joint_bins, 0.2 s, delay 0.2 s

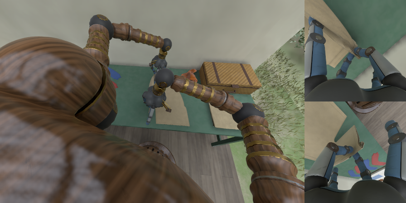R joints 0 65 -83 119 72 -93 -6, 325 242 1043, -12 21 -97, -51 83 24, 1, tips 0 -22 176, 116 0 177, 0 -1 176, -116 0 177. L joints 53 91 -115 89 87 -78 -21, 680 450 938, -13 20 -97, -51 83 24, 3, tips 0 7 178, 126 0 173, 0 -15 178, -127 0 172. Torso joints 416. Base. Head 37 60. Camera 91 45 1643, 39 30 -87, 60 -80 0

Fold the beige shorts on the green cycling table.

155 121 123 134 130 133 108 0 128 128 128 128 128 128 128 128 128 128 128 128 113 127 124 117 131 124 132 0 128 128 128 128 128 128 128 128 128 128 128 128 128 128 128 128 128 128
